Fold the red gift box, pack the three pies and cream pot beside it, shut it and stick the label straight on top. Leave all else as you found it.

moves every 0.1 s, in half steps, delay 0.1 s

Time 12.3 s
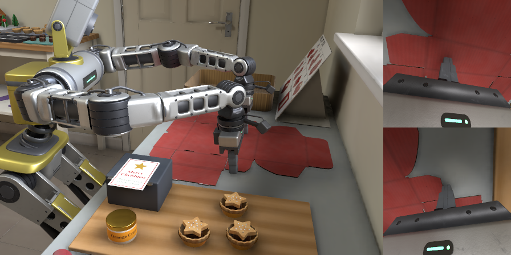C523 R532621450511599502474505404000e462568417 L549621513508598484475487404000e485567562

R508460529519498495500
R510456540523498493500
R512460554527498492500
R517468565531498492500
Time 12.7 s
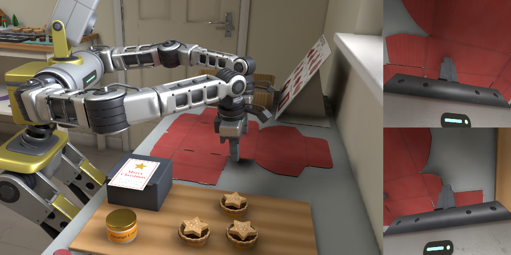C523 R534611455516598515474519405000e461567416 L549621513508599485475487404000e485567562

R519484576531498494500e508502511
R522492572529500492500
R520502570527500492500
R519518565523500493500
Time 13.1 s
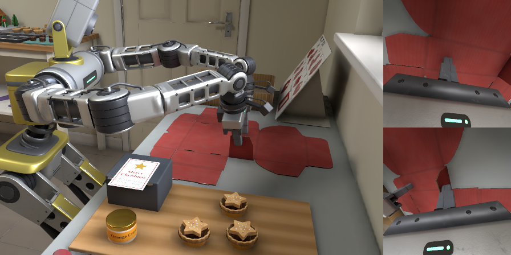C523 R538609471520591535477540411000e463569419 L549621513508598484475487404000e485567562

R516534557517500496500
R513542546
R510540532
R507534519
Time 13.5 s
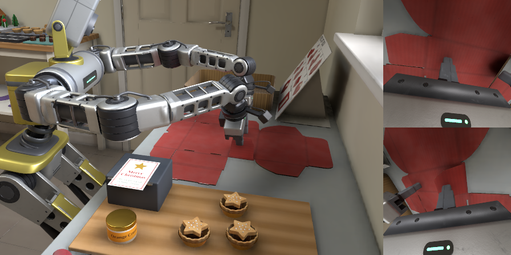C523 R540617481522588542477546414000e466574422 L549621513508598484475487404000e485567562

R505522509502500500500
R502510500500500500500
R499488490496500501500 L497514492
R495468479488500502500 L493512493
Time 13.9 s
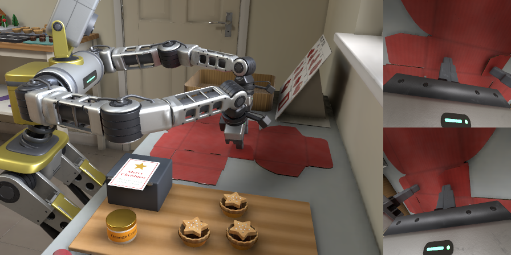C523 R540618481521589541477545414000e466574423 L549621513508598484475487404000e485567562

R491452462479500505500 L468498499499502504500
R481450449473500508500 L436486511501502508500
R447464450474500512500 L414486522501500510500
R411484459478498515500 L403490526503500510500e490462583
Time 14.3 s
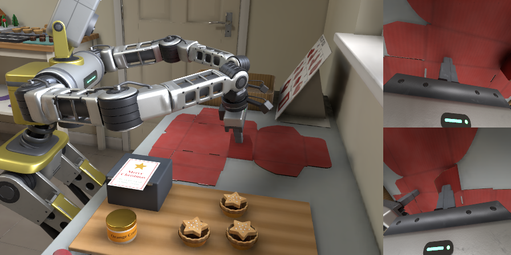C523 R535609472516595525475529407000e464566421 L538620515503599485475486404000e485562574

R394502466482498515500 L397498527503502510500e485462575
R389512474486498514500 L395500527503502510500
R387524482490498515500 L395500529502502512500
R389532486492498515500e454502455 L397498527502502512500
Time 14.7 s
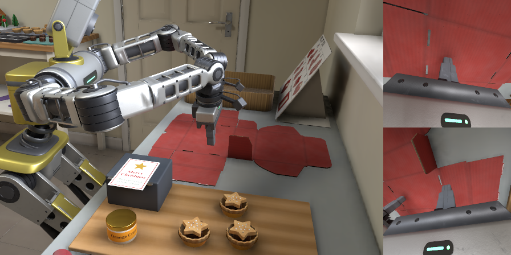C523 R512611466506599514475516405000e455565410 L516620520496599487475486404000e482556589

R391534488494498515500 L399500528504502513500
R390534490494498513500 L403500526504502513500
R391536488494498513500 L439498517e488490525
R398532489494500513500 L477498507
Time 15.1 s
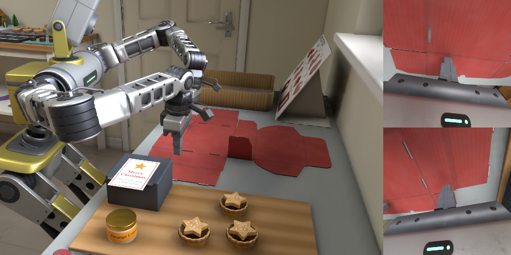C523 R489618463497600509475508404000e445566402 L497620525489599489475486404000e478553598

R436520495497500510500 L498500500
hold
R498502502
hold
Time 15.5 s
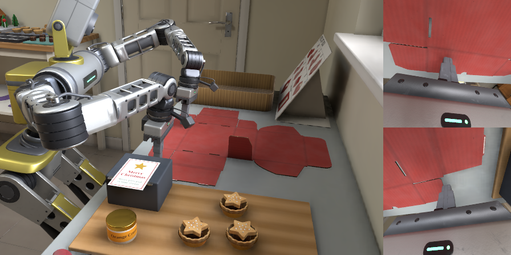C523 R480620463493599508474506404000e442567400 L497620525488599489475486404000e478553598

R500500498 L498500500
R497500493500498500500 L493502495500498500500
R496502489500496500500 L487506490500496500500
R497510492 L491514491
R498516498 L496522497
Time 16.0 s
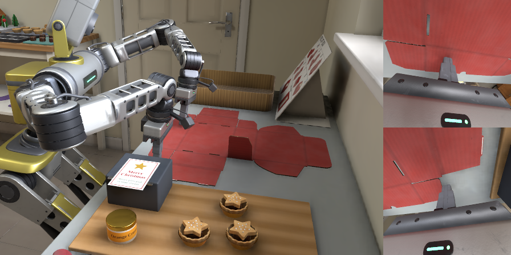C523 R480621461493599508476506403000e441568399 L495620524488599489476486404000e479553597

R501510506 L500516500
R502502512
R504502513
R504502511
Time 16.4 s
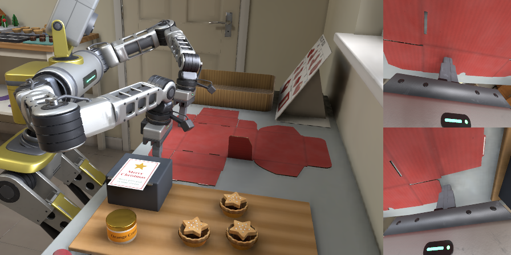C523 R480622462493599507476505403000e442568400 L495621524489599488476486404000e479554597

R503498507
R503492507
R503480508504500499500
R504470513510500497500
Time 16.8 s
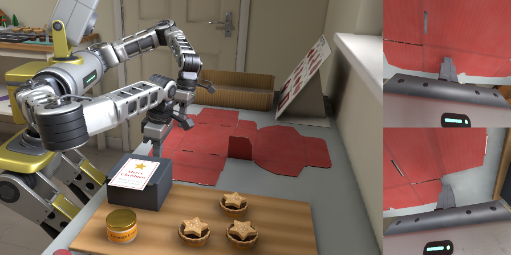C523 R480621463493600507476505403000e443568400 L495621524489599489476486404000e479554597

R507462523517500496500e490488497
R511458534523500495500e490486497
R515458549527500492500e498496500
R517466561529500492500e506500503
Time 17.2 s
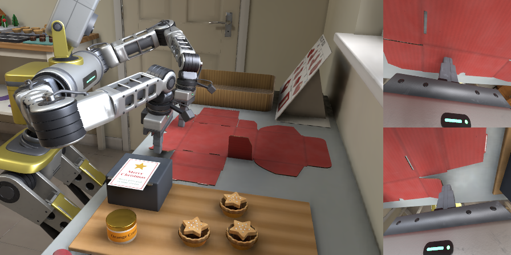C523 R481613467495598518476516404000e441566399 L495621524489599489476487404000e479554597

R520482572531498492500
R521500578529498492500
R519516576527500494500
R516518567525500494500
